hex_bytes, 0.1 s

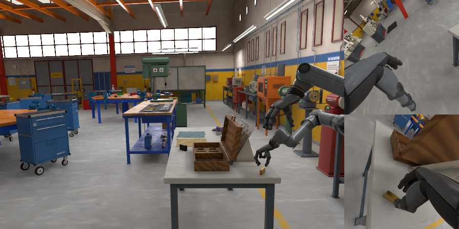R 555 563 1546, 0 100 0, -79 0 61, 29, tips 17 25 123, 26 70 125, 6 70 124, -13 40 67. L 450 219 1067, 0 100 0, 99 0 15, 96, tips 17 13 122, 29 -106 123, 6 -107 125, -18 -107 121. Base. Camera 1429, 0 15 99, 100 3 0

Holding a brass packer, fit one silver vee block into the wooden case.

80180084E800800800AA680080080080080080080080080080080E803800800800800800800000800800800800800800800800800800800800800800800
